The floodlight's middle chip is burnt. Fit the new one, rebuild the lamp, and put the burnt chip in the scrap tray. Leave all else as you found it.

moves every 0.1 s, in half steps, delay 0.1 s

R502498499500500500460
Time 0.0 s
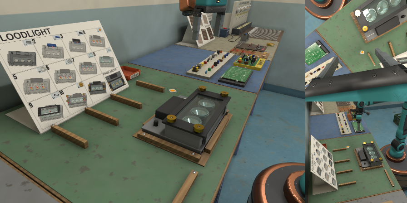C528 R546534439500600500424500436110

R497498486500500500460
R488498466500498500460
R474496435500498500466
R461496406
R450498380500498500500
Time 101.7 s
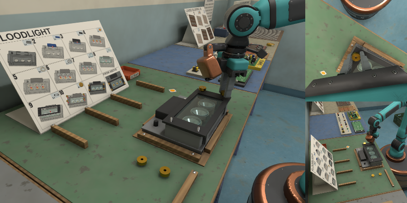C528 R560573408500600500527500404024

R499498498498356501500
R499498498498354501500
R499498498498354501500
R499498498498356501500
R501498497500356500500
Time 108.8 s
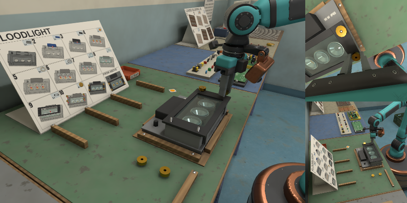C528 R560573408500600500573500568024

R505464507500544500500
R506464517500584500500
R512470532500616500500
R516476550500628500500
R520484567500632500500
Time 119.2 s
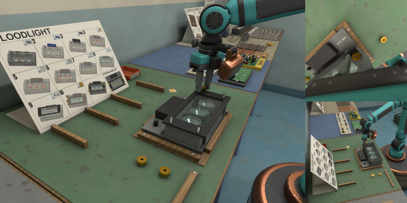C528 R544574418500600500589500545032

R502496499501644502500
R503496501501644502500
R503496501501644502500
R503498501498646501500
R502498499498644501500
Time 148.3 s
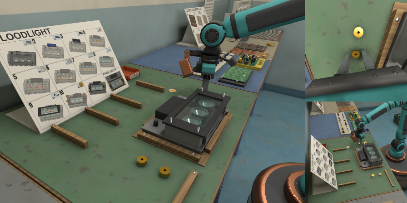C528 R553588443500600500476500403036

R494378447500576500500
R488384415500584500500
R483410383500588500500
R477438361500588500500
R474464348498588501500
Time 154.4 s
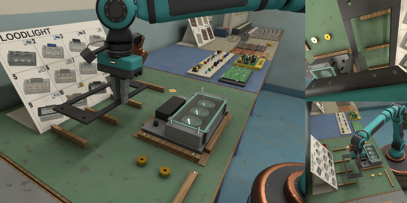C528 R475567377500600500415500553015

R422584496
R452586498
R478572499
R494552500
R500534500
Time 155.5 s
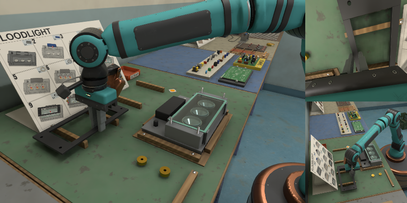C528 R461589377500600500415500553015

hold
R502498499
hold
R502492499
R503484501
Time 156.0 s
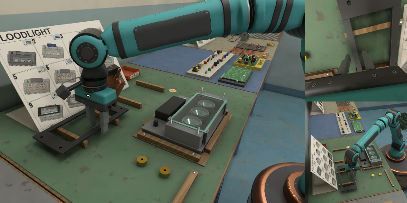C528 R461589377500600500415500553036

R504470501
R511442500
R522414501
R551394507
R587390511
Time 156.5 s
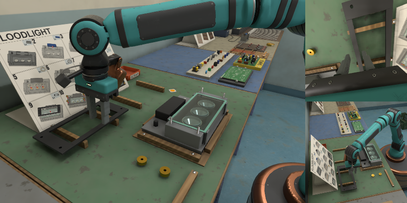C528 R463579377500600500415500553036

R623406517
R647432519
R663462520
R670482521
R671492521
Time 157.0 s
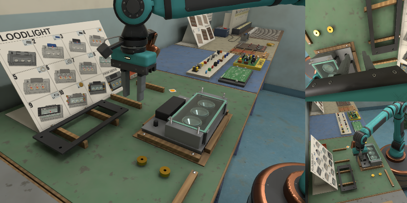C528 R493564381499600500415500553036

R670496521
R658498519
R643498518
R623498515
R603498514
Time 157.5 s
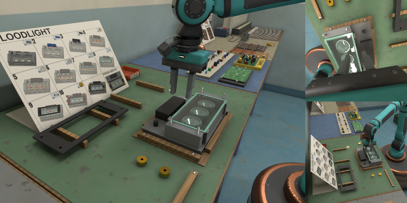C528 R525564386499600500415500553036

R578500510
R556500507
R534500505
R518498502
hold
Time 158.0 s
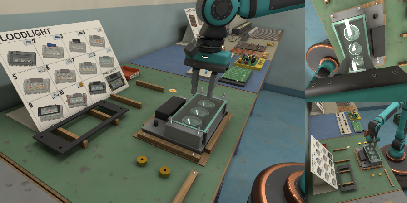C528 R536564387500600500415500553036

hold
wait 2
R504510499500500500540
R504524501500500500540
R504536501500500500540
R504540501500500500540
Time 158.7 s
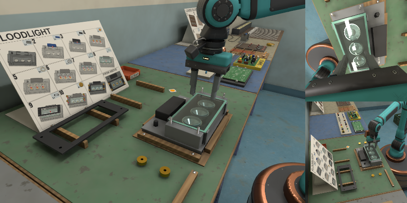C528 R536567387500600500415500553073

R504542499500500500530
R502542499
R502536499
R502530499
R502518499
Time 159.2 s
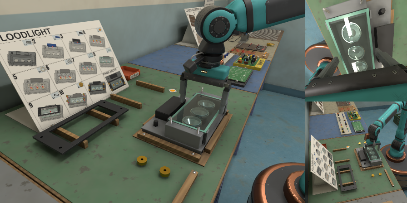C528 R536575387500600500415500553110

hold
hold
hold
hold
R503496501500500500460
R504496501500500500460
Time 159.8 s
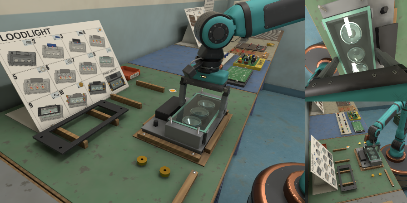C528 R536578387500600500415500553110

R504498499500500500460
R504498499500500500490
R502496499500500500490
R502494499500500500490
R502488499
R502480499
R504470499
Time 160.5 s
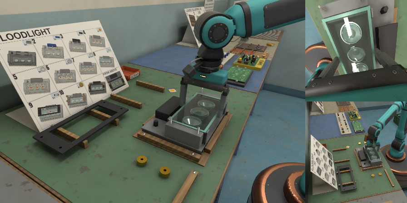C528 R536577387500600500415500553106

R504462501
R487452500
R461446499
R427448497
R394460496
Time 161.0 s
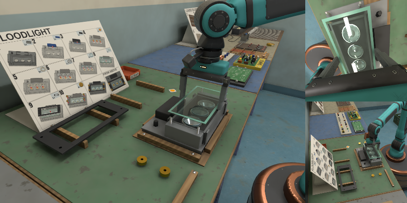C528 R534570387500600500415500553106

R373474495
R363484497
R362490495
R362494495
R360496496
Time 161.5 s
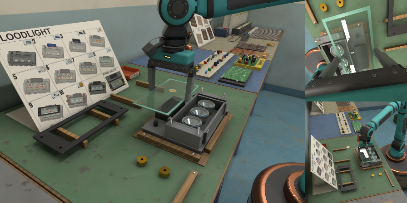C528 R509565386501600500415501553106

R360496496
R360498496
R362500495
R362510495
R364522496
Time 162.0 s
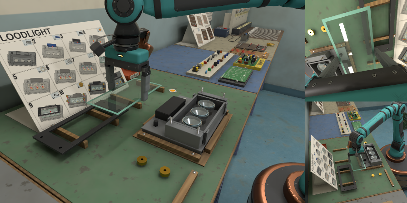C528 R476565385501600500415501553106

R375542496
R392564497
R420576497
R452580496
R476568498
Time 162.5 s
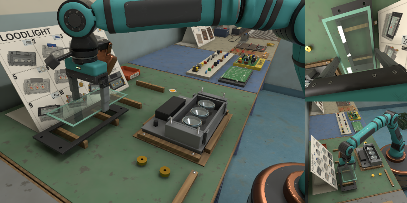C528 R454575384501600500415501553106

R493550498
R500532500
R503520501
R502512499
R502504499
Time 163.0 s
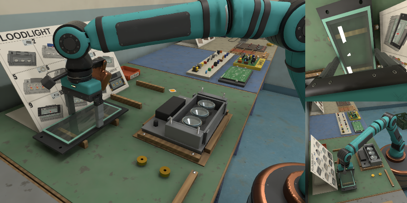C528 R450586384500600500415500553106

hold
hold
hold
hold
R503500501500500500510
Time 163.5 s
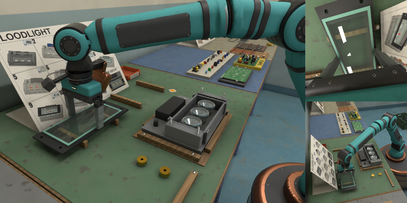C528 R450587383500600500415500553106

hold
R502498499
hold
R502496499
R502486499
R504472501
R511442500
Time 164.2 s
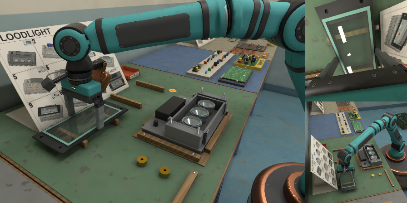C528 R450587383500600500415500553110

R523416500
R554398502
R588396502
R625414504
R648440504
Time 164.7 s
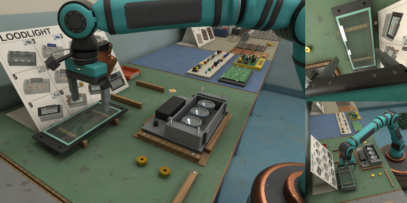C528 R460569384500600500415500553110

R661466505
R666484506
R668492505
R670496504
R668496505
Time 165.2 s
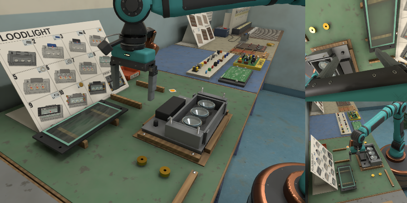C528 R489564385500600500415500553110

R663498504
R651498505
R634498505
R612498504
R592498503
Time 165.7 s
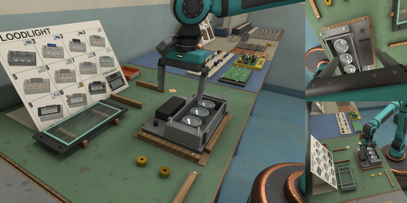C528 R522564387500600500415500553110

R571498502
R549498501
R530498500
hold
hold
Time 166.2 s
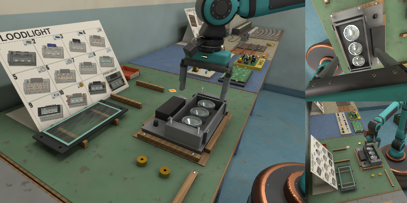C528 R535564387500600500415500553110

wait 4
R503496501
hold
hold
R504514501500500500460
R504530501500500500460
R504546501500500500464
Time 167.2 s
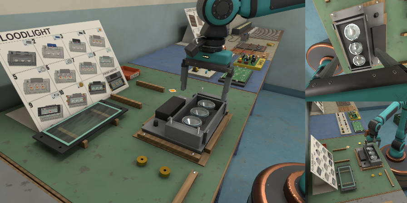C528 R536565387500600500415500553091

R502552499
R504556499
R502556499
R502548499
R502538499
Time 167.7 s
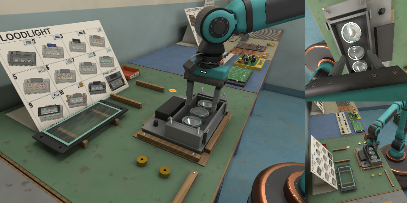C528 R536576387500600500415500553066

R503522501
hold
hold
hold
R502498499500500500495
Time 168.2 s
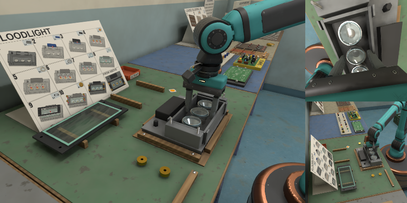C528 R536581388500600500415500553066

hold
R504498499501500502495
R504496499
R504496499500500500495
R502496499500500500500
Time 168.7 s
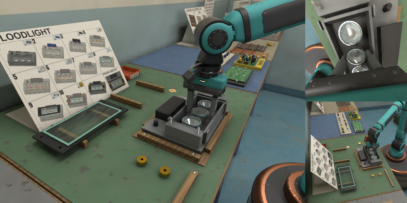C528 R536581387500600500415500553056

R502496499500500500495
R502482499
R503468501
R503450501
R499438504
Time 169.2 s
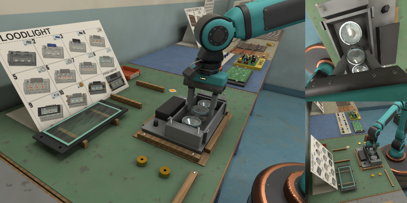C528 R536577388500600500415500553055

R486430520
R465430545
R439444578
R414462604
R401480621
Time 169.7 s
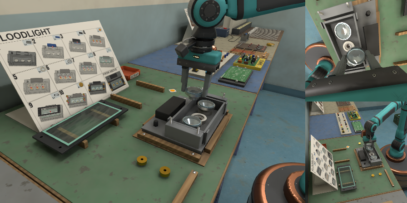C528 R527565398500600500415500553055

R398496629
R399520626
R407544619
R422570596
R445586571
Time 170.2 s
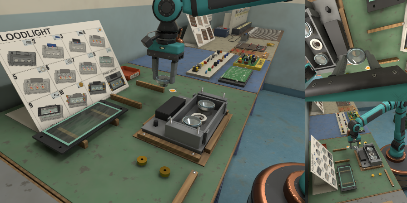C528 R508568421500600499415501553055

R466590542
R485584523
R495566508
R499550503
R500534500
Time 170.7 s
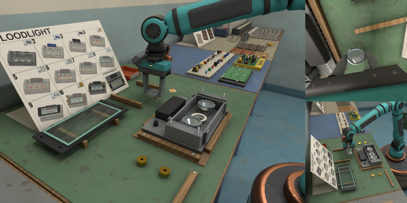C528 R501586428500600500415500553055

R502524499
R504514499
hold
hold
hold
R502498499500500500510
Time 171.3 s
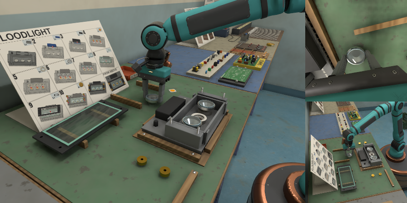C528 R501590428500600500415500553055

R502496499500500500508
hold
hold
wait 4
R503494501
R503486501
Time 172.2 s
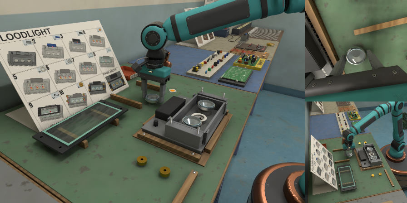C528 R501590428500600500415500553063

R503476501
R502466499
R507448495
R512424487
R529408468
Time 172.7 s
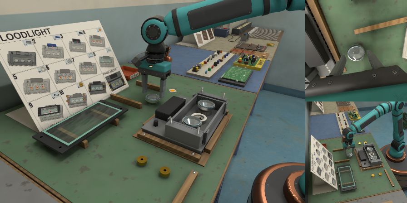C528 R502584428500600500415500553063

R551406441
R573424414
R588446396
R594468389
R596486389
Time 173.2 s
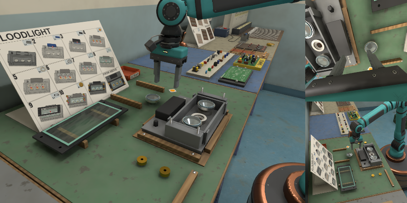C528 R514568414500600500415499553063

R590496395
R580502405
R571504419
R559506434
R545508449
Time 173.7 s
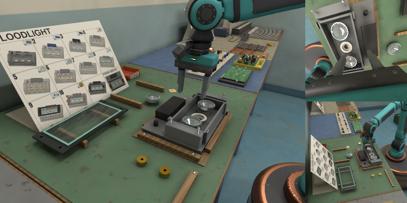C528 R531568394500600501415499553063

R531510463
R520510478
R510506488
R507500495
hold
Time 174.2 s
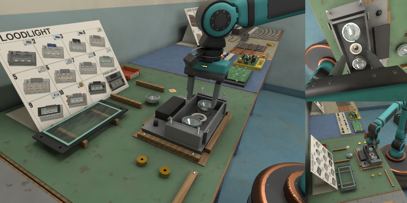C528 R536570388500600500415500553063

hold
hold
R502518499500500500495
R502538499
R502560499
R503566501
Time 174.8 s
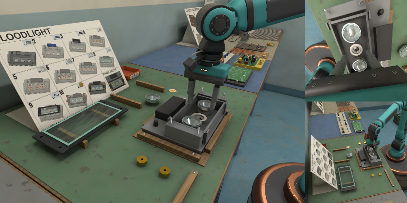C528 R536574387500600500415500553058

R503560501
R503546501
R504526499
hold
R504502499
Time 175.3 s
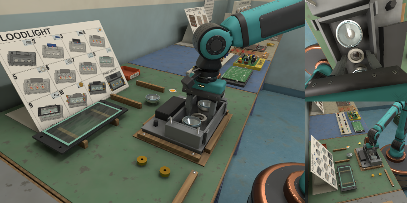C528 R536585388500600500415500553058

hold
hold
R503498501500500500460
R503496501500500500460
R502496499500500500460
R502496499500500500490
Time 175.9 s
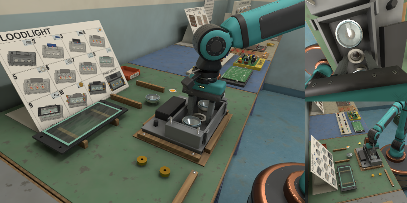C528 R536585388500600500415500553047

R502494499500500500490
R502490499500500500490
R502486499
R502480499
R502474499
R502478499
R502480499
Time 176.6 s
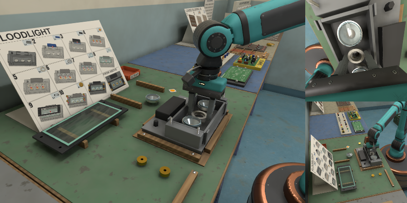C528 R536583387500600500415500553047

hold
hold
R503496501
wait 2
R502488499
R502478499
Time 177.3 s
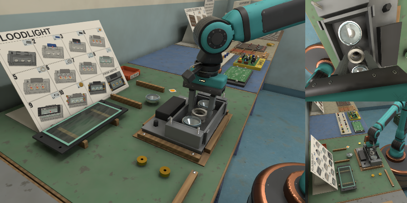C528 R536581388500600500415500553047

R502462499
R499452496
R477442483
R447438466
R410448446
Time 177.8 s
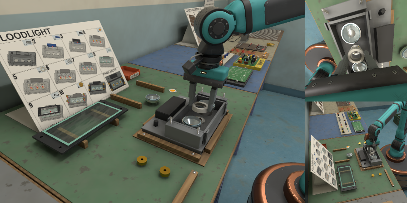C528 R535573387500600500415500553047

R382464428
R368478418
R362490412
R360496413499500503500
R360504413
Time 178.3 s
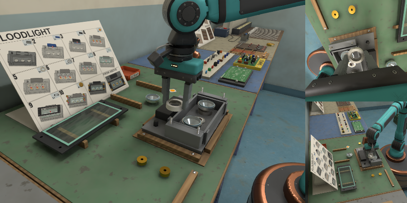C528 R512566373501600501415501553047

R362518414
R368538418
R389562430
R412584445
R445592465
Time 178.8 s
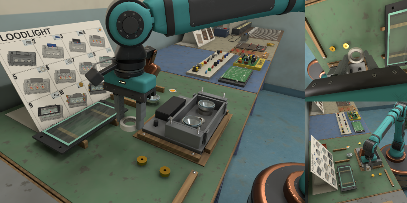C528 R484572355501600500415500553047

R469592479
R488574490
R497554497
R500536500
R503524501
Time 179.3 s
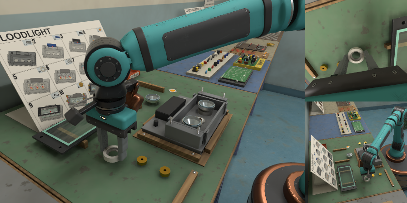C528 R476589350500600500415500553047

R502514499
hold
hold
R502498499500500500511
hold
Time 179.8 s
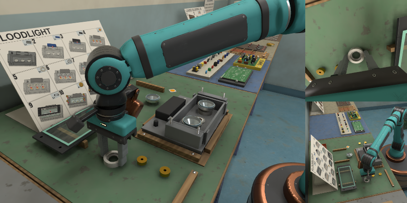C528 R476593350500600500415500553049

hold
hold
R504492501
R504480501
R504462501
R508432504
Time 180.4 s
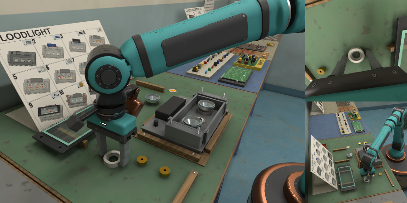C528 R476591350500600500415500553058

R519408512
R550390531
R582390551
R613412570
R632440582
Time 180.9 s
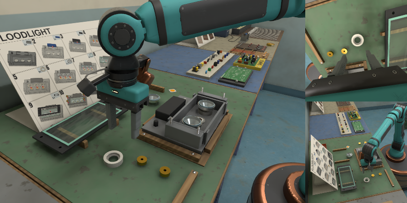C528 R487571357500600500415500553058

R642468591
R646486592
R647494593
R646500592
R638504586
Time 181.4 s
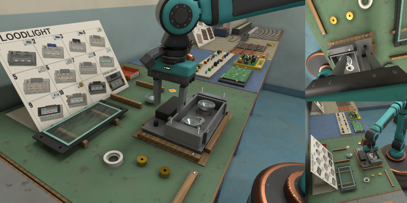C528 R513567375500600500415500553058

R624510578
R605516566
R586524554
R560528536
R538528522
